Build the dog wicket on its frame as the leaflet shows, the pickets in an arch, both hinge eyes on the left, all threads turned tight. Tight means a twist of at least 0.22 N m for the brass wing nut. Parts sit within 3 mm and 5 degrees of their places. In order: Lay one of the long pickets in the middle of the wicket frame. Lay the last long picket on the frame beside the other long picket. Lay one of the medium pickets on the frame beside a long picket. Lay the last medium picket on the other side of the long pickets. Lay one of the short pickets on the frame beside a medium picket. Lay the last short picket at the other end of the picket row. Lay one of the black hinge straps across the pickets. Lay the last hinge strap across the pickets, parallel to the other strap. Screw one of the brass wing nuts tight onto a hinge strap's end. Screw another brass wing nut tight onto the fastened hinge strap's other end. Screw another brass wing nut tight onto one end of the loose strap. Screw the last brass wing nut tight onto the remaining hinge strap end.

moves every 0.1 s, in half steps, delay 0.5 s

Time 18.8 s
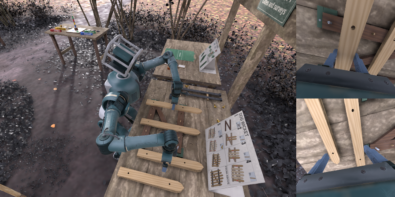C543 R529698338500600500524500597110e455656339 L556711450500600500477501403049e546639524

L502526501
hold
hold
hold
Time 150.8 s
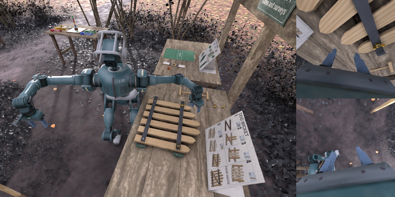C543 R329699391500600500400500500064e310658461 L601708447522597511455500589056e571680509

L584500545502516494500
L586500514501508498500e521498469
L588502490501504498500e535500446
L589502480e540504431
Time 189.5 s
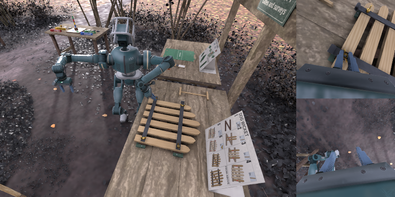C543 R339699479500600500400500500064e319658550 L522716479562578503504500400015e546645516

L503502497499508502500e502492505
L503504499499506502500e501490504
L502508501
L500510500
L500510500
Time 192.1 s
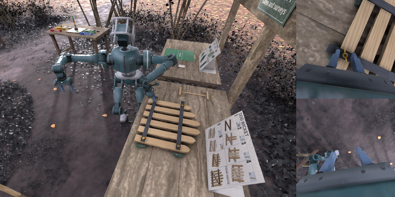C543 R339699479500600500400500500064e319657550 L522718479542591500498501400036e553644522

L485500507502500501500
L480500508
L476500515
L473500523
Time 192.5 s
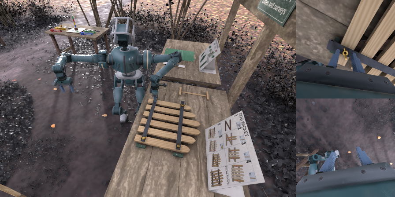C543 R339699479500600500400500500064e319657550 L521717479503600500498500400036e564644535

L482500528
L496500530
L513502530
L525502525
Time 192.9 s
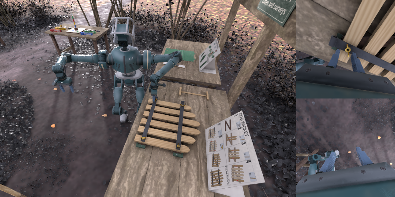C543 R339699479500600500400500500064e319657550 L517717480501600501498501400036e565643535

L537500517
L541500510
L541500497
L541500486
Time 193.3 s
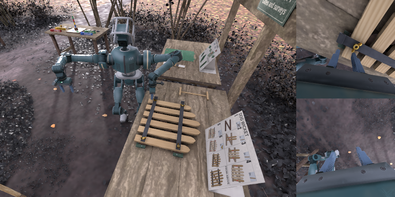C543 R339699479500600500400500500064e319657550 L514717486501600500498500400036e565642537

L529500476
L519500470
L503500467
L489500469
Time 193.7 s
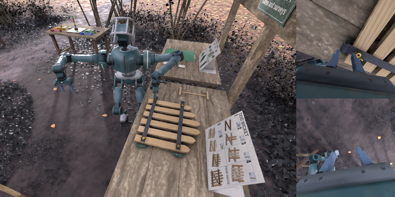C543 R339699479500600500400500500064e319657550 L521717490501600501498501400036e570645543

L476500473e482496471
L465500480
L458500492
L458500500
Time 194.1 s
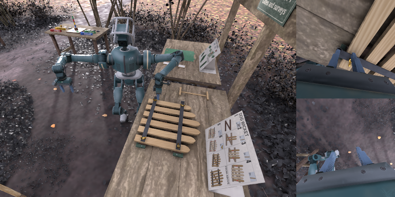C543 R339699480500600500400500500064e319657550 L527717485501600501498501400035e571646544

L473500504
hold
hold
hold
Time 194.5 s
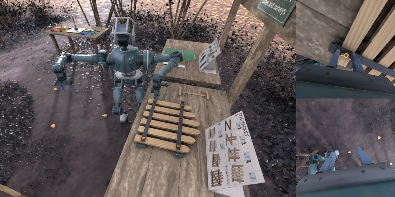C543 R339699479500600500400500500064e319657550 L522717480501600501499501400036e567644537

hold
hold
L499500502
hold
hold
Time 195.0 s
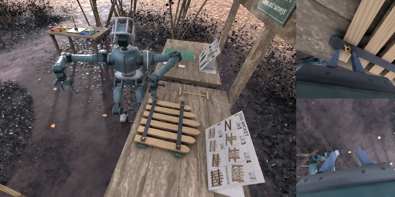C543 R339699479500600500400500500064e319657550 L517717480501600500498500400036e564642535

hold
L490502518500504500500
L482502534499508502500
L493502544500510500500
L512500540502510501500
L531500532502510501500
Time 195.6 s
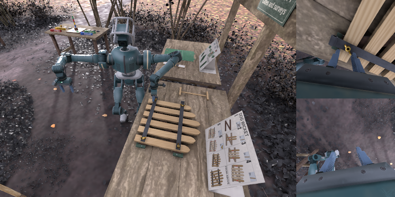C543 R339699479500600500400500500064e319657550 L517717480501600500498500400036e564642535

L547502518500510500500e531526538
L553500499500510500500e526526530
L550500483501508498500
L534500467501508498500
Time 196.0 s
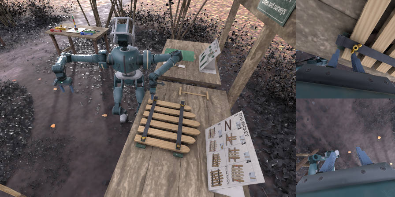C543 R339699479500600500400500500064e319657550 L515717487501600500493500400036e566642538

L516502459500510500500
L493500459500510500500
L475500468500510500500
L459500484498510499500
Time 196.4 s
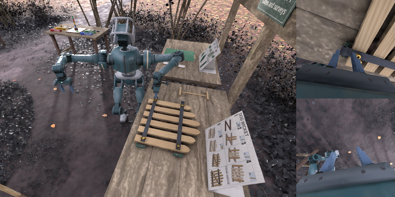C543 R339699480500600500400500500064e319657550 L525717489500600500485500401036e572647545

L451500500498508499500
L454500518500508500500e491496489
L466500533500510500500
L488500540499510502500
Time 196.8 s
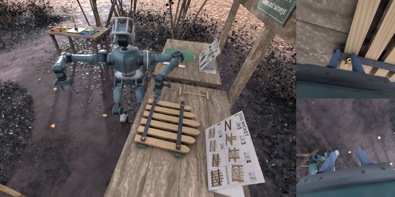C543 R339699480500600500400500500064e319657550 L527718482501600501478501402035e570646542

L508500539499510502500
L530502529502510501500
L545500515500510500500
L552500497500510500500
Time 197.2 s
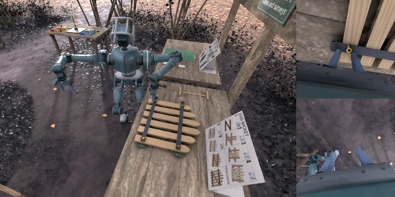C543 R338699479500600500400500500064e319657550 L517718483501600501471501404036e566644537

L548500478500510500500
L536500464501508498500
L517502457501508498500
L493500459500510500500e482496466
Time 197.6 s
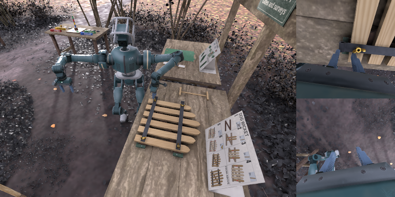C543 R338699479500600500400500500064e319657550 L521718490500600500464501407036e570645542

L475500468500510500500
L461500485498510499500e474480470
L453500503498510499500e475472481
L456500523500510500500e487478495
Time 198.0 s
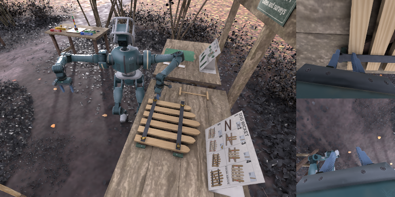C543 R339699480500600500400500500064e319657550 L529718484500600501458501409036e572648545

L466500537500510500500
L488500542499508502500
L509500541501510503500
L528502529502510501500
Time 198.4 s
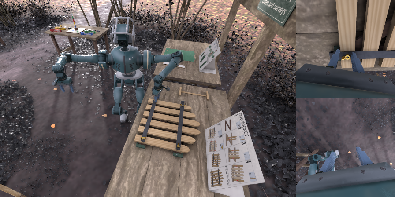C543 R339699479500600500400500500064e319657550 L524718479501600500451501413036e568645538

L542502514501510498500
L549500491500510500500
L547500474500510500500
L535500459501508498500
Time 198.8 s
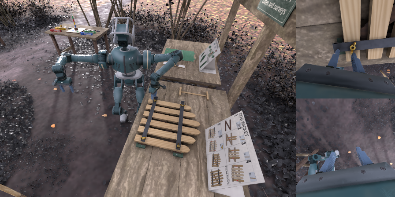C543 R338699479500600500400500500064e319657550 L518718487500600500445500417036e567642539

L520500454501508498500
L514500460
L512500470e494506485
L494500468
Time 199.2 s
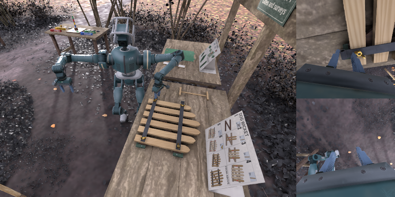C543 R339699480500600500400500500064e319657550 L527718488500600500438500421036e572646546

L471504467
L455506489
L454510516
L464510526
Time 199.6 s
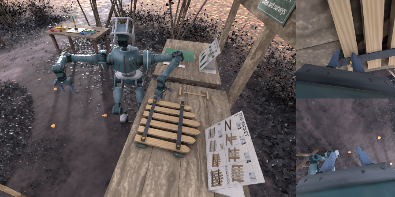C543 R339699479500600500400500500064e319657550 L532718479501600501435501424036e570645542

L476508521
L487504513
hold
L500500500
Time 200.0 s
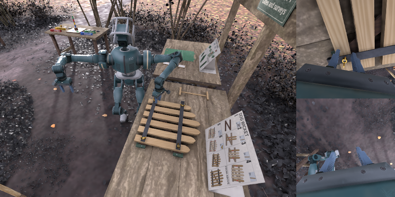C543 R338699479500600500400500500064e319658550 L525719476501600501435501424036e566644536

hold
hold
hold
L501500498500496500500
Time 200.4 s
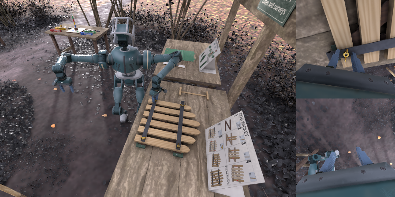C543 R339699479500600500400500500064e319658550 L521720479501600500435501424036e565643536

L499500496500490500464
hold
hold
hold
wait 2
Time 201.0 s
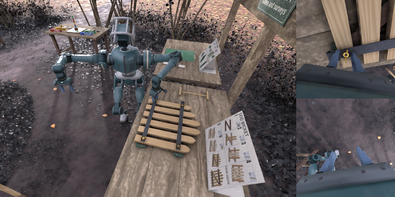C543 R339699479500600500400500500064e319658550 L521720479501600501436501423036e565643536

hold
hold
hold
hold
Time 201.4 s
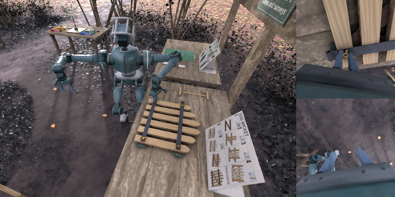C543 R339699479500600500400500500064e319658550 L521720479501600501438501421016e565643535

L498500499
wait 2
L498500499499536502500
L498500499499572502500e508514501
L498500499500586500500e502502501
L498500499500588500500
L498500499500588500500
L498500499500588500500
L498500499499588502500
L500500500499588502500e497492501
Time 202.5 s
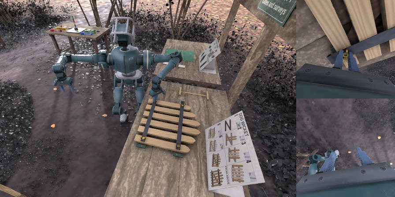C543 R339699479500600500400500500064e319657550 L521721479501600501416501446016e565644535

L500500500500588500500
L500500500500588500500
L500500500500586500500
L500500500500586500500e499496502
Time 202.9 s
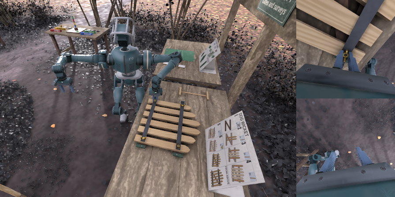C543 R339699479500600500400500500064e319658550 L521721479501600501400501509016e565644535

L500498500500588500500
L501498498500588500500
L501498498500588500500
L501498498500588500500e499496502
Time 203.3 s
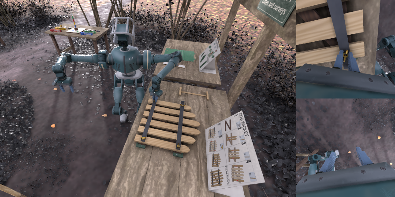C543 R339699479500600500400500500064e319657550 L521721479501600500426500567016e565644535

L501498498500588500500
L501498498500588500500
L501498498500588500500
L501498498500586500500e500498500
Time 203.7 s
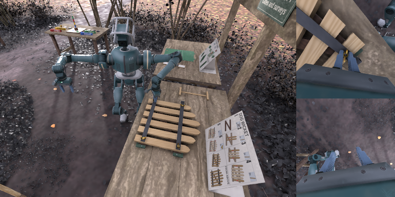C543 R339699480500600500400500500064e319657550 L520721479501600500482500598016e565644535

L501498498500586500500e497492501
L501498498500588500500
L499498497500590500500
L499498497500588500500
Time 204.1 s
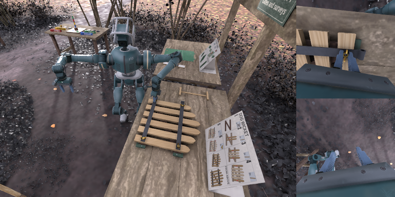C543 R339699479500600500400500500064e319658550 L520721479501600500546499589016e565644535

L498498499497588501500e497494501
L498498499499584502500
L500498500500566500500
L500500500500500500500
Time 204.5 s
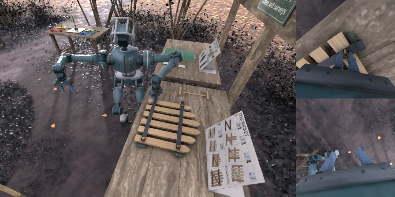C543 R339699479500600500400500500064e319658550 L521721479501600501590499544015e565644535

hold
hold
hold
hold
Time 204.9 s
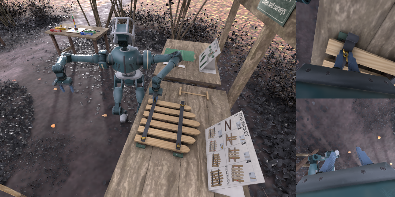C543 R339699479500600500400500500064e319658550 L521721479500600501599500485016e565644535

L500500500500500500521
hold
hold
hold
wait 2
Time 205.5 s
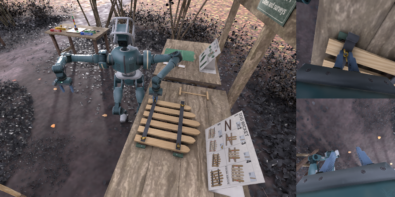C543 R339699479500600500400500500064e319658550 L521721479500600500600500490015e565643535

L500474500
L504444501
L518416502
L539404503500500500540
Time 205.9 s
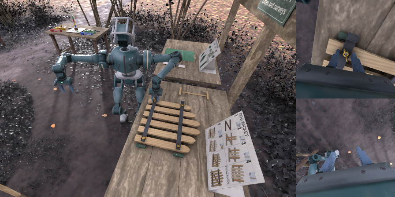C543 R339699479500600500400500500064e319658550 L521721479500600500600500490036e565643535

L566410505500500500540e523496544
L582426509501500498538e526508543
L573446508
L551464505
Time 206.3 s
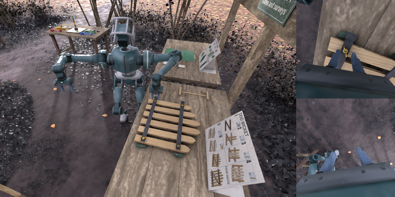C543 R339699479500600500400500500064e319658550 L521713479501600500600500490036e565641537

L527482503
hold
hold
hold
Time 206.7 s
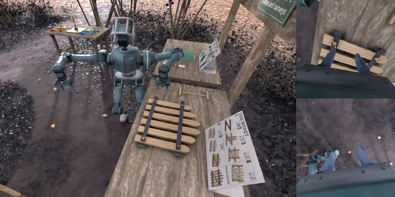C543 R339699480500600500400500500064e319658550 L536694480501600500600499490064e569640546

hold
hold
hold
hold
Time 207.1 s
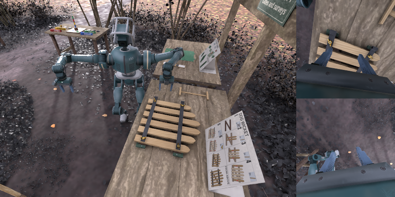C543 R339699479500600500400500500064e319658550 L540691481501600500600499490080e571641549

hold
hold
hold
hold
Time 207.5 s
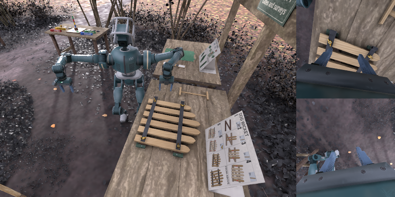C543 R339699479500600500400500500064e319658550 L540691480501600500600499490080e571640549

hold
hold
hold
hold
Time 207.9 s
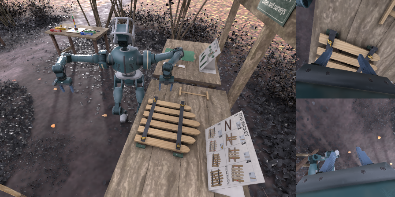C543 R339699479500600500400500500064e319658550 L540691480501600500600499490080e571640549

done
